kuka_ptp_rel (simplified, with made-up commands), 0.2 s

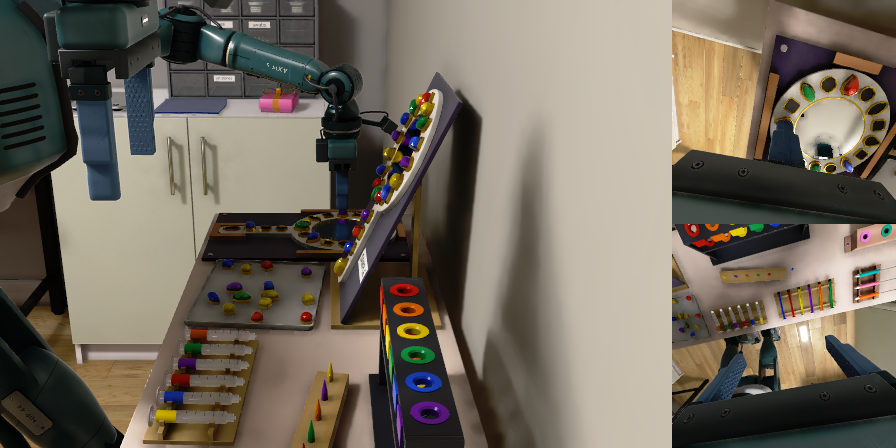R joints 135 72 -98 124 -58 110 -123, 298 -296 1121, 0 0 -100, 0 -100 0, 110. L joints 84 65 -97 84 -91 75 20, 483 418 840, 2 -1 -100, 1 -100 1, 0. Torso joints 360. Base. Camera 458 -885 1290, 1 94 -35, 100 -1 1

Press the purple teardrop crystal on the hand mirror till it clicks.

R: PTP_REL {A1 -0.38, A2 1.09, A3 -0.29, A4 1.19, A5 -0.68, A6 -0.56, A7 -0.13}
L: PTP_REL {A1 0.58, A2 -0.07, A3 0.33, A4 0.43, A5 -0.12, A6 0.80, A7 0.50}
L: GRIP(0.5)
SET_torso({t1 6.7})
